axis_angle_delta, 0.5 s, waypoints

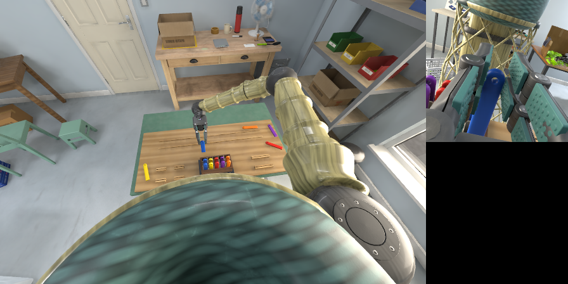R 550 -75 230, -99 12 0, 12 99 1, 21. Base. Head -15 57. Camera 119 -19 855, 53 -14 -83, -26 -97 0

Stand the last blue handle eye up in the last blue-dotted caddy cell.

position: -3.8 0.5 -3.4; rotation: -0.78 -0.60 0.18 0.4; gripper: 0.0
base: 0.0 0.0 0.0
